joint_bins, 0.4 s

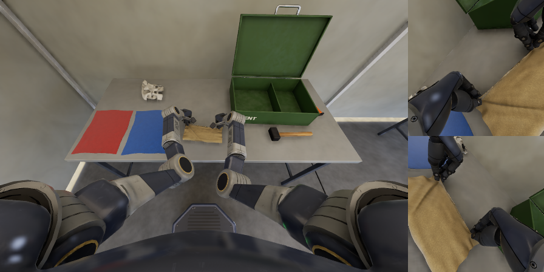R joints -36 37 53 59 -7 -51 -36, 616 -93 32, 2 1 -100, 94 33 3, 0, tips 14 45 124, 19 53 126, 3 50 126, -12 47 122, -28 49 109. L joints -30 46 58 48 -13 -48 -43, 648 100 33, 2 -1 -100, -94 35 -2, 0, tips 14 -39 125, 20 -49 125, 4 -48 126, -13 -47 121, -28 -49 109. Torso joints 657. Base. Head 0 57. Camera 104 0 725, 54 0 -84, 0 -100 0

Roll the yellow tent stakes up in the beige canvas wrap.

131 127 127 121 132 136 123 0 128 128 128 128 128 128 128 128 128 128 128 128 128 128 128 133 128 127 116 131 140 125 0 128 128 128 128 128 128 128 128 128 128 128 128 128 128 128 128 128 128 128 128 128
